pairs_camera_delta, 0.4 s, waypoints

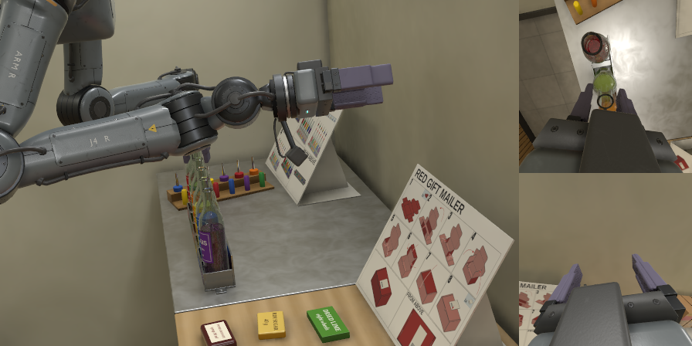R 173 -127 1091, 99 -13 -1, -3 -16 -99, 94. L -165 -42 1972, 12 87 48, 98 -2 -21, 44. Base. Camera 788, -9 -94 -32

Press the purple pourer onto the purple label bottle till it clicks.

R: position x=+0 y=+0 z=+0 rotation rx=+0.4 ry=-0.1 rz=+0.2 | L: position x=-3 y=-26 z=-4 rotation rx=-0.2 ry=-0.5 rz=+0.0
